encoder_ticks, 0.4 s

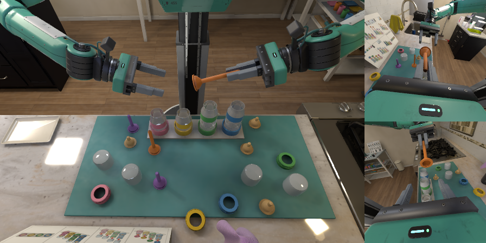R joints 62 62 -82 118 -42 35 -76, 473 -105 276, 0 94 -34, 100 0 0, 70. L joints 63 60 -77 118 -45 36 -68, 485 87 315, -1 -95 -32, -100 1 0, 11. Torso joints 857. Base. Camera 905 -28 668, -60 -3 -80, -2 100 -2
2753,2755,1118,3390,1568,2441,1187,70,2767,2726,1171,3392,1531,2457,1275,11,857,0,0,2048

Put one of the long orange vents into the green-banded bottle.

2612,2736,1254,3360,1791,2472,968,70,2613,2658,1278,3377,1693,2410,1080,7,857,0,0,2048
